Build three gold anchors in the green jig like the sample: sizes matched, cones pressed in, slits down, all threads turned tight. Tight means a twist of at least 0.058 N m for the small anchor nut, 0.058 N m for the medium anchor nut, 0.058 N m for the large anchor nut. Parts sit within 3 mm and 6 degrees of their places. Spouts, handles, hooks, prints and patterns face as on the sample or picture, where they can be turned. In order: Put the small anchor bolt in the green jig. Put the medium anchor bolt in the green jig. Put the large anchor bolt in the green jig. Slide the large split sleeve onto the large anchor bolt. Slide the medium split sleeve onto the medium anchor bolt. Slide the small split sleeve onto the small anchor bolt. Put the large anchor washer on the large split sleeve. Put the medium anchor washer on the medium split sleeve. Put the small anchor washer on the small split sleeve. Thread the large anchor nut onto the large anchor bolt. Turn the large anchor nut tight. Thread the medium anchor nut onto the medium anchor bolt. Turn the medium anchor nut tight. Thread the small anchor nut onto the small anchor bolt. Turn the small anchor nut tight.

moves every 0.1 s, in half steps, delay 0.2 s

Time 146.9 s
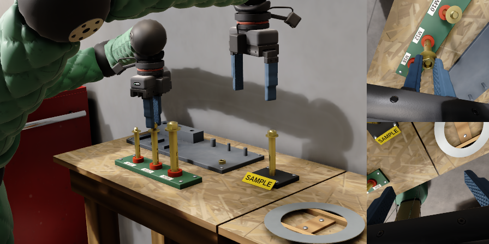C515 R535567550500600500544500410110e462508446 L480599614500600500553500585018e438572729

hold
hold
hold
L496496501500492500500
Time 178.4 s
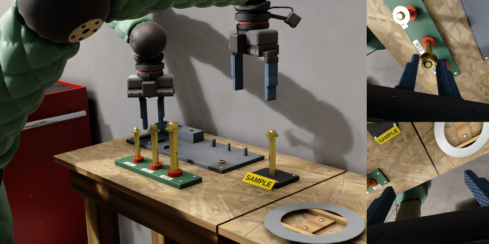C515 R535567550500600500544500410110e462508446 L479600614500600500600500496028e416513719

hold
hold
hold
hold
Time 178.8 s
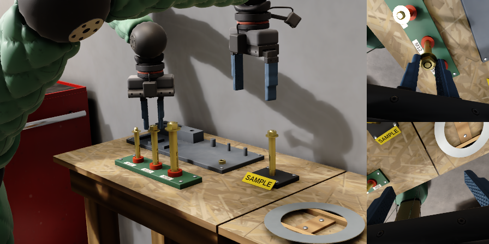C515 R535567550500600500544500410110e462508446 L480600614500600500600500497018e416513719

hold
L496496501500504500500
L496498501500524500500e511514502
L496498501500550500500
L496500501500578500500
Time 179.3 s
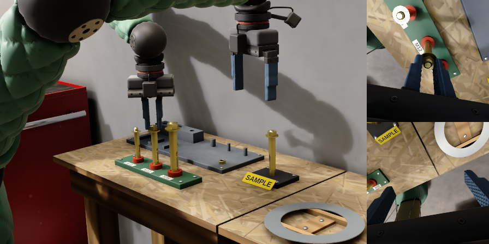C515 R535567550500600500544500410110e462508446 L480600614500600500599500490018e416514719

L496500501500602500500e531560521
L496500501500614500500
L496500499500614500500e530562519
L496500499500612500500
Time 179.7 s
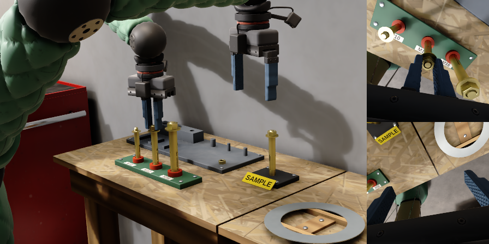C515 R535567550500600500544500410110e462508446 L480600614500600500572500431018e420523724

L496500499500614500500e528562514
L496500501500614500500
L496500501500614500500e525558510
L496500501501614502500
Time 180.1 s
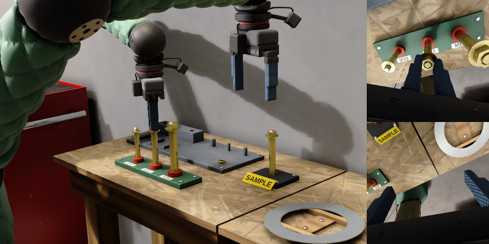C515 R535567550500600500544500410110e462508446 L480600614501600500500500400018e424534727

L496500501501614502500
L496500501500612500500e523554505
L496500501500612500500
L496500501500614500500
